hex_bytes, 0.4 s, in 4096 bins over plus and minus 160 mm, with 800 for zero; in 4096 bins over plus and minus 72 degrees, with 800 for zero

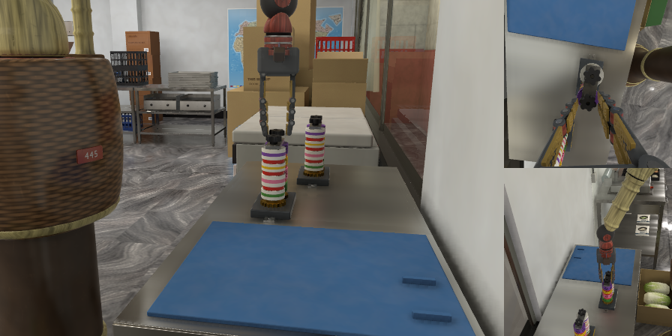R 59 168 1053, 0 100 0, -100 0 -2, 42. Base. Camera 361, 0 25 97, 100 0 0

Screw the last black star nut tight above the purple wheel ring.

8048077FE80D80173CFF3800800800
